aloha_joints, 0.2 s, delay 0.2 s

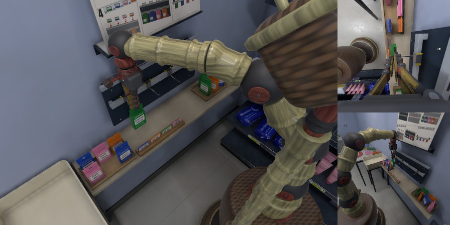R joints -46 9 24 64 0 83 112, 453 443 274, 1 0 -100, 91 41 1, 2. Torso joints 23. Base. Camera -162 466 935, 62 -16 -77, -29 -96 -3
[-0.810, 0.152, 0.414, 1.120, -0.004, 1.444, 1.962, 0.01, 0.023, 0.000, 0.000, 0.000]

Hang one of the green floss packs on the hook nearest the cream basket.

[-0.814, 0.129, 0.437, 1.135, -0.049, 1.320, 1.974, 0.00, 0.023, 0.000, 0.000, 0.000]
